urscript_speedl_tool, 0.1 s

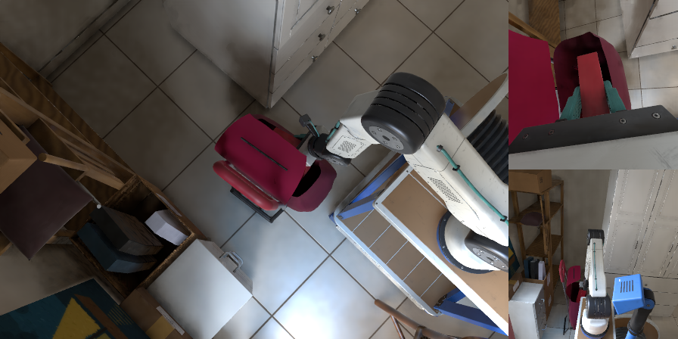R 114 1497 303, -48 86 20, 59 14 79, 39. Camera 2151, 0 99 15, 100 0 0

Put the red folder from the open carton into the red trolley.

speedl(in_tool([-0.070, -0.017, 0.081, -0.07, -0.03, -0.12]), a=5)
rq_move(255)
